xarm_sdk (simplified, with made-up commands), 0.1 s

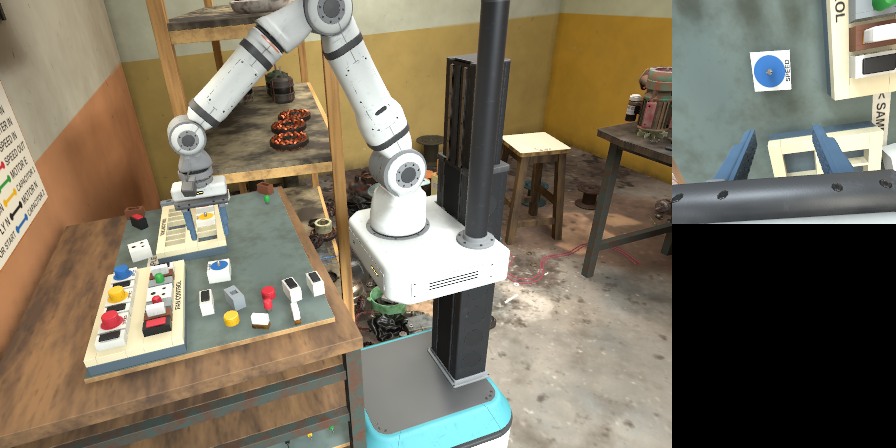R 527 22 94, 0 -1 -100, 100 -9 0, 60. Base. Camera 485 962 566, -23 -85 -47, -95 30 -7
arm.set_servo_cartesian([526.7, 22.0, 93.6, -179.8, 0.7, 84.8])
arm.set_gripper_position(462)
base.move(0.0, 0.0, 0.0)

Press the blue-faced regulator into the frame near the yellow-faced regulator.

arm.set_servo_cartesian([524.8, 71.5, 86.0, -179.5, 0.3, 83.8])
base.move(0.1, 0.0, 0.0)
